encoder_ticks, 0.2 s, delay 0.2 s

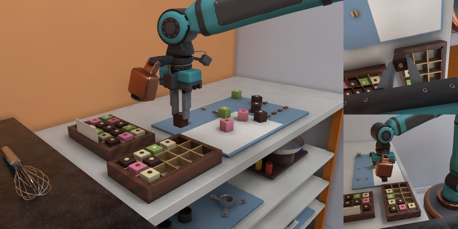R joints -36 4 101 -1 75 -72, 576 369 105, 1 -1 -100, -95 -31 0, 29. Camera -91 720 371, 85 -41 -34, -45 -89 -3
1641,2096,3194,2041,2899,1227,29

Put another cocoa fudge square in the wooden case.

1615,2094,3216,2045,2879,1268,27
